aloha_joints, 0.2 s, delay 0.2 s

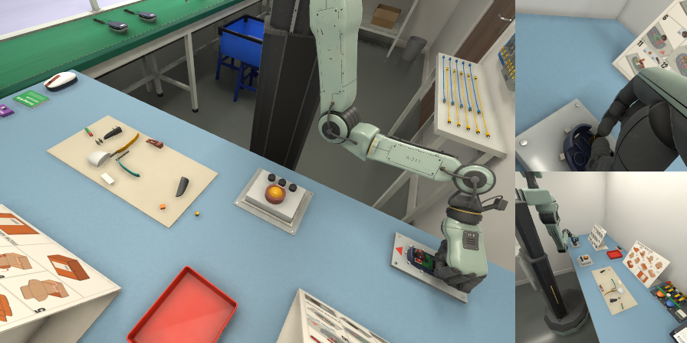R joints -49 17 88 -33 -78 56, 550 393 26, 10 5 -99, 99 -11 9, 0, tips 22 44 129, 25 67 131, 8 54 77, -13 50 69. Torso joints 650. Base. Camera 766 -152 621, -64 6 -76, -4 99 11
[-0.862, 0.304, 1.535, -0.575, -1.365, 0.975, 0.00, 0.022, 0.044, 0.129, 0.025, 0.067, 0.131, 0.008, 0.054, 0.077, -0.013, 0.050, 0.069, 0.650, 0.000, 0.000, 0.000]

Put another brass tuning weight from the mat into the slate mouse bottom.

[-0.861, 0.303, 1.525, -0.575, -1.355, 0.979, 0.00, 0.023, 0.048, 0.127, 0.025, 0.063, 0.129, 0.008, 0.054, 0.077, -0.013, 0.050, 0.070, 0.650, 0.000, 0.000, 0.000]
